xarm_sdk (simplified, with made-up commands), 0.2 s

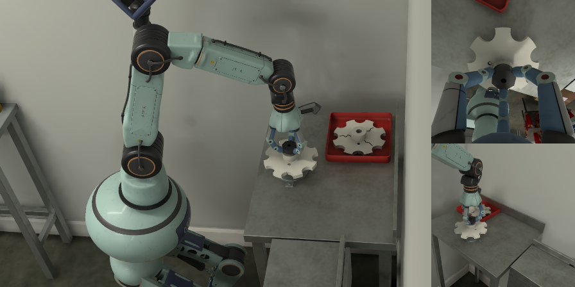R 383 77 100, -1 0 -100, -13 -99 0, 35, tips 0 -26 145, 23 12 144, -21 13 145. Camera 684 -1326 1425, -26 70 -66, 97 20 -16
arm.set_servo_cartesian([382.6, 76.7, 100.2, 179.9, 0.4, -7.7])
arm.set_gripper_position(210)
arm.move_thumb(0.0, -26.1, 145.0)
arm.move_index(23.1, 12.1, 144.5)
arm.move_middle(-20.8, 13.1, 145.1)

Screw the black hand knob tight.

arm.set_servo_cartesian([383.8, 76.3, 101.2, 179.4, 0.4, -22.4])
arm.set_gripper_position(121)
arm.move_thumb(0.0, -0.5, 131.5)
arm.move_index(-7.3, -4.1, 124.9)
arm.move_middle(9.0, -4.6, 124.1)
